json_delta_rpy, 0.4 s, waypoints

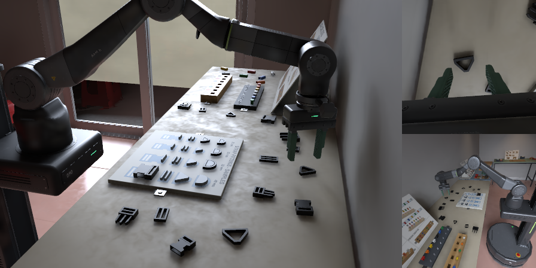R 779 0 50, -1 0 -100, -90 -43 0, 56. Base. Camera 737 -823 457, -23 88 -41, 97 25 0

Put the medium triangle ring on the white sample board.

{"arm": {"position": {"x": 11.9, "y": -4.3, "z": -16.6}, "rotation": {"roll": 0.1, "pitch": -0.5, "yaw": 5.5}}}
